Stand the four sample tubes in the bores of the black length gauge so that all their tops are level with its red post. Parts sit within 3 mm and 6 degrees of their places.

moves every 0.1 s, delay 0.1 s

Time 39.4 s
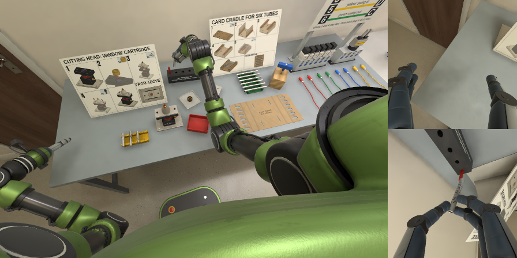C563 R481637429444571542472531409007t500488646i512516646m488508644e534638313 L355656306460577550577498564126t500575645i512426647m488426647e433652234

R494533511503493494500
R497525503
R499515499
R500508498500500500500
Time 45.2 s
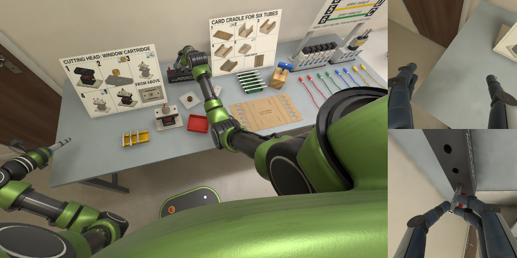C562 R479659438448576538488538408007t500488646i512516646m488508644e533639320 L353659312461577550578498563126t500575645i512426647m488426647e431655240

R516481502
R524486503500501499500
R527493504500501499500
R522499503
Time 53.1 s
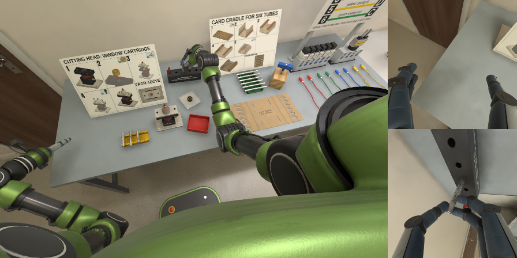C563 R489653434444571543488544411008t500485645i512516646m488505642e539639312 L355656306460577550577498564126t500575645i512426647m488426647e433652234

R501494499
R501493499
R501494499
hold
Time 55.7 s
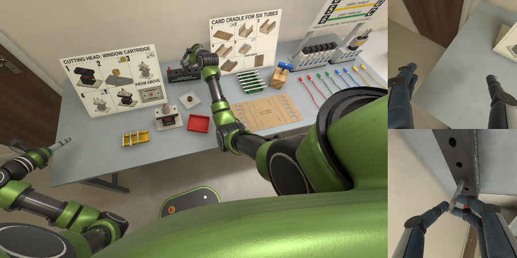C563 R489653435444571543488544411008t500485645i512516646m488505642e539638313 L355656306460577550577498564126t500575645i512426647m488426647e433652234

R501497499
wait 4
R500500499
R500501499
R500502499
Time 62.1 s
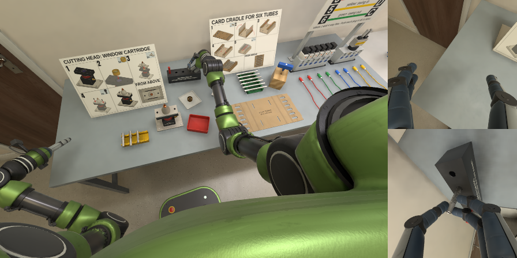C563 R499661436449572547481544412008t500485645i512516646m488505642e542640310 L355656306460577550577498564126t500575645i512426647m488426647e433652234

R501504499
R501499499
hold
hold
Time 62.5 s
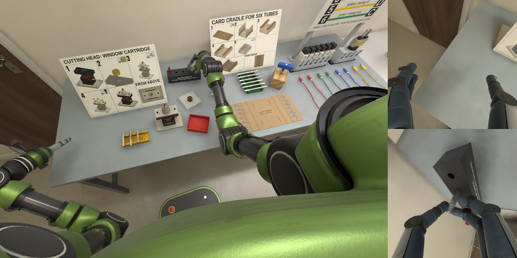C563 R499662436449572547481544412008t500485645i512516646m488505642e542640310 L355656306460577550577498564126t500575645i512426647m488426647e433652234

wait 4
R501499499
R501500499
R501502499
R501503499
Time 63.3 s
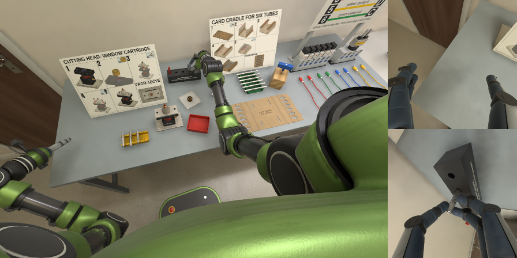C562 R498665441449572548481544412008t500485645i512516646m488505642e540644315 L353659312461577550578498563126t500575645i512426647m488426647e431655240

R501504499
R501504499
R501505499
R501504499
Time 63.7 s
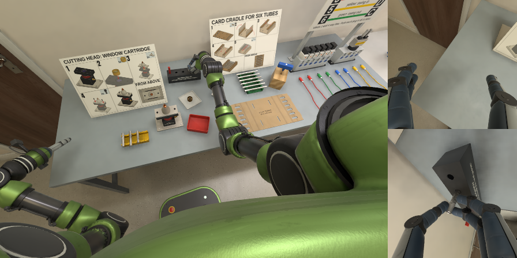C563 R499663436449572547481544412008t500485645i512516646m488505642e542640310 L355656306460577550577498564126t500575645i512426647m488426647e433652234

R502504499
R502503499
R502503499
hold
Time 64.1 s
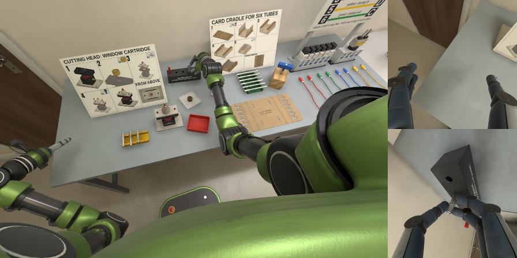C563 R499664436449572547481544412008t500485645i512516646m488505642e542640310 L355656306460577550577498564126t500575645i512426647m488426647e433652234

R501498499
hold
hold
hold
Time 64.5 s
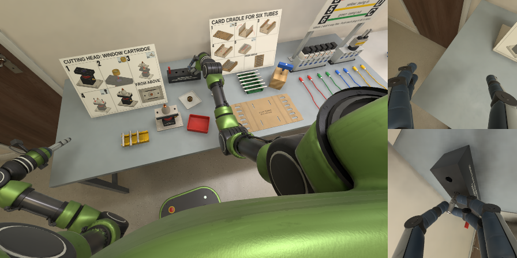C563 R499664436449572547481544412008t500485645i512516646m488505642e542640310 L355656306460577550577498564126t500575645i512426647m488426647e433652234

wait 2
Rt500507497m500492496
R501497499t500501500m500499500
R501493499t500499500i500502500m500501500
R501489499t500497500i500503500m500502500
R501482499i500502500m500502500
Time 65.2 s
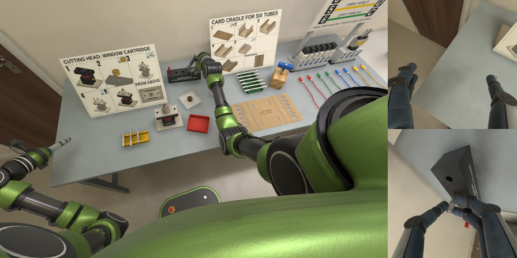C562 R498667441449572547481544412010t500484646i512516646m488506643e540644315 L353659312461577550578498563126t500575645i512426647m488426647e431655240

R500477498
R495471490499502502500t500498500m500502500
R489468479498504504500t500499500m500505502
R481468466494512511500m500507503
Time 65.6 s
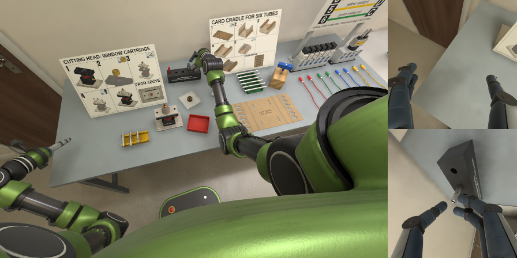C563 R496662435449572547481544412015t500482646i512518646m488508643e539645310 L352661306460577550577499564126t500575645i512426647m488426647e431657234

R476470458490520518500m500507503
R473475456486526524500m500506502
R474478459484529527500
R473482463483529528500
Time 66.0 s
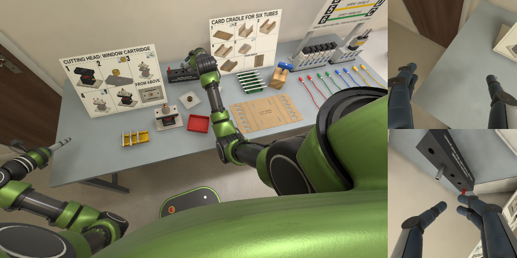C563 R488652423446567550458531414019t500481646i512518646m488515646e536649302 L352661306460577550577499564126t500575645i512426647m488426647e431657234

R472485465482529528500
R469488466481528528500
R466491467480528528500
R463494469479527528500
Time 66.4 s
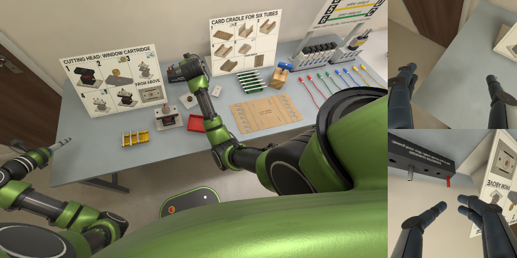C563 R481642412443560557427496431020t500481646i512518646m488517646e535645298 L355656306460577550577499564126t500575645i512426647m488426647e433652235

R461496471479526528500
R459499473479526528500
R459501475478526528500
R458504476478526528500
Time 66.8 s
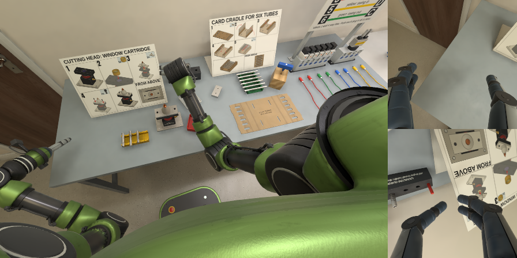C563 R467640401443554562419453466020t500481646i512518646m488517646e527643298 L355656306460577550577498564126t500575645i512426647m488426647e433652235

R458505476478525528500
R459508475478525528500m500501501
R460508474478525528500
R462511472477526528500
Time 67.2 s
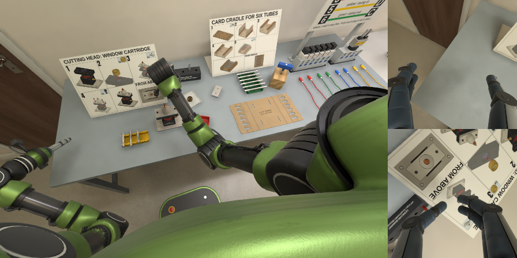C563 R454642394444552565431427499020t500481646i512518646m488518646e522641299 L355656306460577550577498564126t500575645i512426647m488426647e434652234

R464512470477526528500
R467513466477526527500
R471513463477526527500
R476514460477526527500
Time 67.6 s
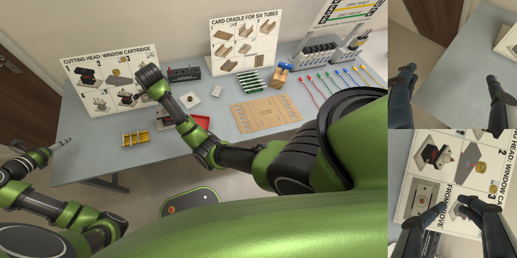C563 R441646384448552568463415536020t500481646i512518646m488519647e518640298 L355656306460577550577498564126t500575645i512426647m488426647e434652234

R481514457477526527500
R487515455477526526500
R490514453477527526500
R494515453478528526500
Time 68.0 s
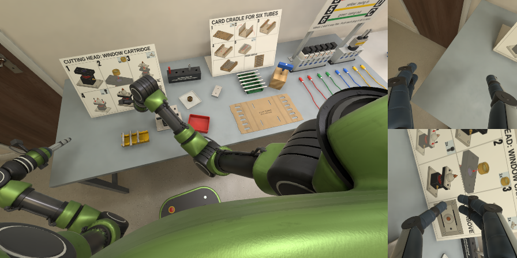C563 R434651371453555570504423563020t500481646i512518646m488518647e520643292 L355656306460577550577498564126t500575645i512426647m488426647e434652235

R497514453478529525500
R500515453478529525500
R502515453478529524500
R504518450479529523500
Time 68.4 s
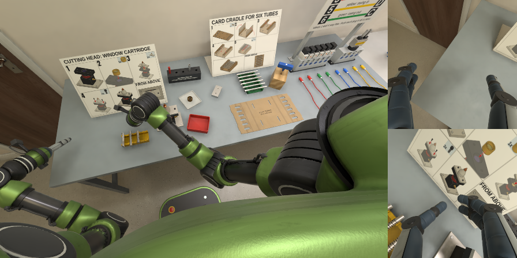C563 R432656354461561569551452571020t500481646i512518646m488518647e529649280 L355656306460577550577498564126t500575645i512426647m488426647e434652235

R505521449480529522500
R505527453485523517500
R505529462490516512500
R504528476495508506500
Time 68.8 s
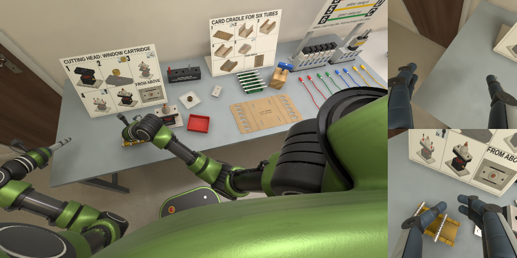C563 R433663339467566567578478559020t500481646i512518646m488518647e536651273 L355656306460577550577498564126t500575645i512426647m488426647e433652235

R503522487
R501514495
R501507498
hold
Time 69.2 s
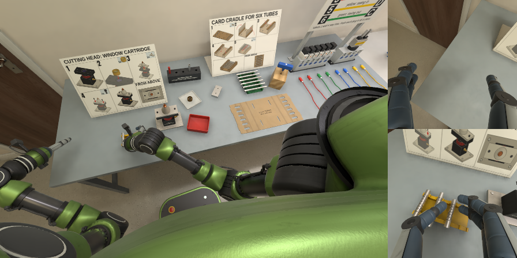C563 R433671333468568567583485554020t500481646i512518646m488518647e541652269 L355656306460577550577498564126t500575645i512426647m488426647e433652235

hold
hold
R501502500t500501500m500499500
R501506500t500504499i500497500m500496499
R501511500499501500500t500502500i500498500m500498500
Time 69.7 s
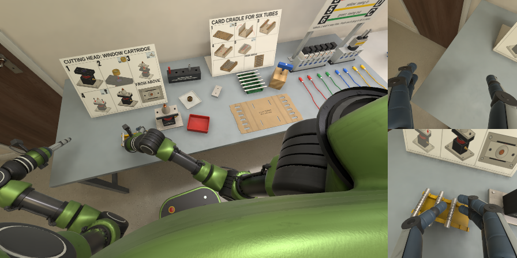C563 R433672333468568566583485554020t500481646i512518646m488518647e541652269 L355656306460577550577498564126t500575645i512426647m488426647e433652235

R501514500t500505498i500497499m500496498
R501514500t500499500i500499500m500500501
R501511499m500501500
R501506499i500501501m500501501
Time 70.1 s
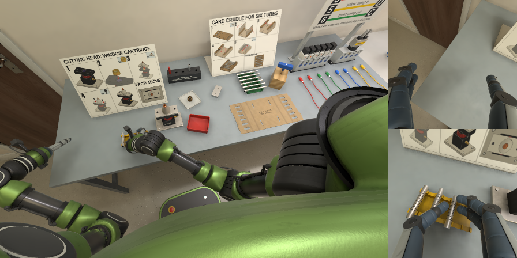C563 R433676333469568566583486554014t500485645i512516646m488515646e542652269 L355656306460577550577498564126t500575645i512426647m488426647e433652235

R501502499
hold
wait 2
Rt500503501i500495500m500495500
Rt500504501i500494500
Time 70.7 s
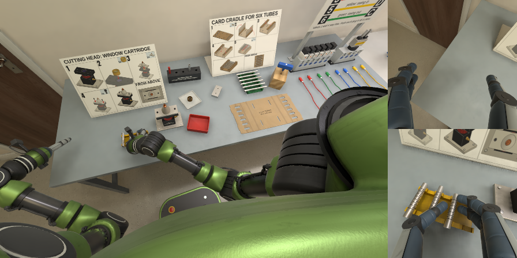C563 R433678333469568566583486554017t500483645i512517647m488516647e542653269 L355656306460577550577498564126t500575645i512426647m488426647e433652235

Rt500505500
Rt500503499i500497499m500497499
Ri500499500m500499500
R501498498t500502500
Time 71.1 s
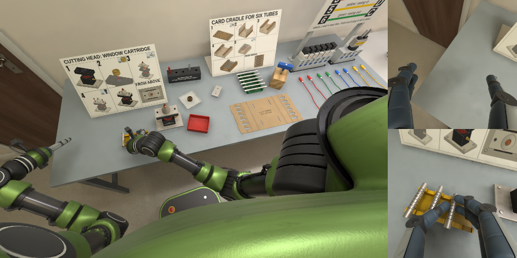C563 R433678333469568566583486554008t500487646i512511647m488512647e542653269 L355656306460577550577498564126t500575645i512426647m488426647e433652235

R502496496m500499500
R502496494
R503498493
R503500494m500498499
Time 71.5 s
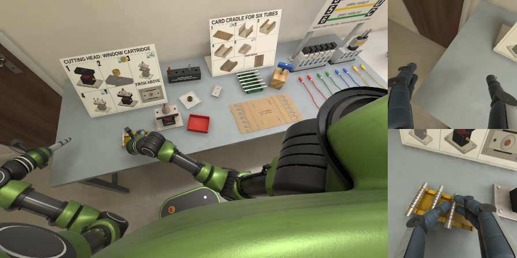C563 R434677332469568566583486554007t500488646i512511647m488512647e542653269 L355656306460577550577498564126t500575645i512426647m488426647e433652235

R502502495
Rt500501499
Rm500498499
hold
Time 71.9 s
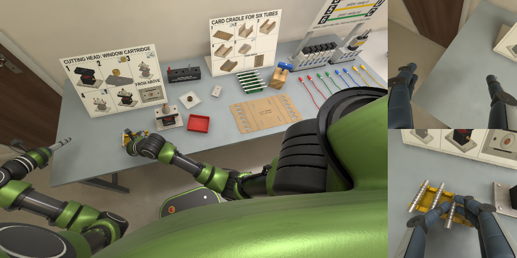C563 R434678331469568566583486554007t500488646i512511647m488512647e543653268 L355656306460577550577498564126t500575645i512426647m488426647e433652235

hold
Rt500497499i500504499m500502499
R502498499t500495499i500506499m500504499
R502495499t500494500m500505499
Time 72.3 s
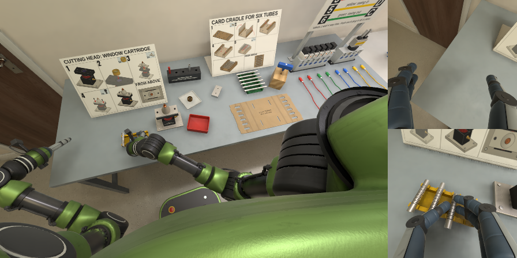C563 R434678331469568566583486554007t500487645i512511647m488512647e543653268 L355656306460577550577498564126t500575645i512426647m488426647e433652235

R502492498501500500500t500497500i500503500m500504500
R502491492503501497500t500499501m500502501
R503492484505501493500
R504497479507501490500
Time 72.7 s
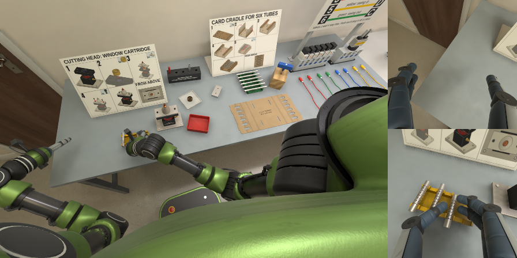C563 R434676330470568567583484554017t500482645i512516646m488516646e543653268 L355656306460577550577498564126t500575645i512426647m488426647e433652235

R504503478507501490500
R504508485505501493500
R503509491
R502507497
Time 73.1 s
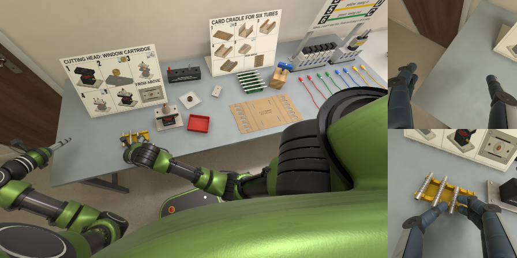C563 R435676324477565572581472551017t500482646i512516646m488517647e543653267 L355656306460577550577498564126t500575645i512426647m488426647e433652235

R501504499500500499500
hold
hold
hold
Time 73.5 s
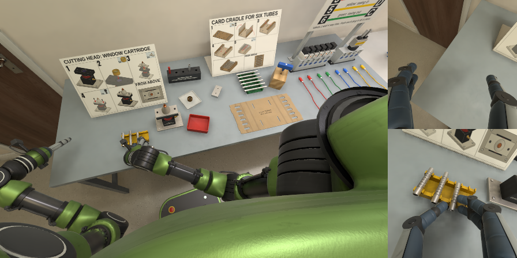C563 R435678323479565573581470551017t500482646i512516646m488516647e543653267 L355656306460577550577498564126t500575645i512426647m488426647e433652235

hold
hold
hold
R501500500
hold
hold
hold
R501499500500499501500
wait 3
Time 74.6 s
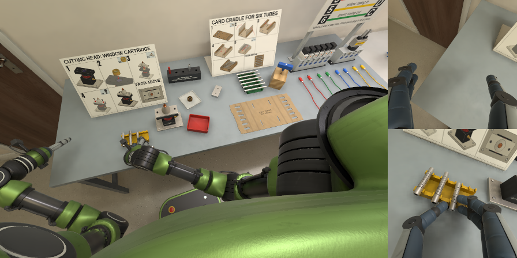C563 R435678323478565572581470551017t500482646i512516646m488516647e543653267 L355656306460577550577498564126t500575645i512426647m488426647e433652235

hold
R501499500500499499500
hold
hold
hold
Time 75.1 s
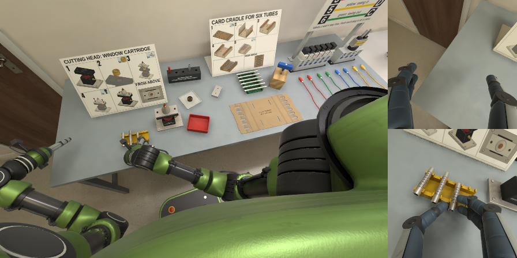C563 R435678323478566572580470552017t500482646i512516646m488516646e543653267 L355656306460577550577498564126t500575645i512426647m488426647e433652235

Rt500505500m500497500
Rm500486494
R501499499
hold
Rt500503499
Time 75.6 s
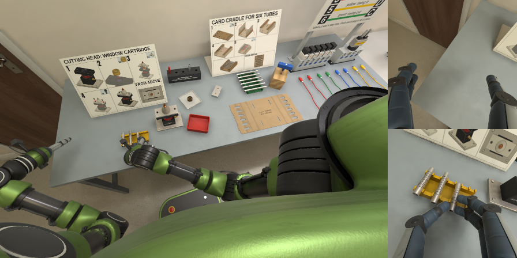C563 R435678323478566572580470552010t500486646i512516646m488508644e543653267 L355656306460577550577498564126t500575645i512426647m488426647e433652235

Rt500505498
Rt500507498
Rt500509497
Rt500510497
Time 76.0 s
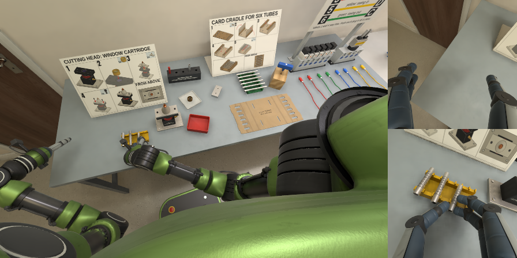C563 R435678323478566572580470552009t500486646i512516646m488508643e543653267 L355656306460577550577498564126t500575645i512426647m488426647e433652235

Rt500510497
hold
hold
hold
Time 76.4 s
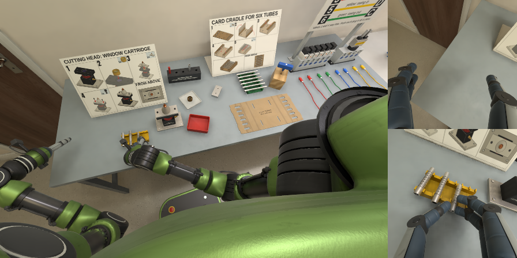C563 R435678323478566572580470552007t500489646i512516646m488510644e543653267 L355656306460577550577498564126t500575645i512426647m488426647e433652235

R501493500
R501486500
R501475503
R501467508502498499500
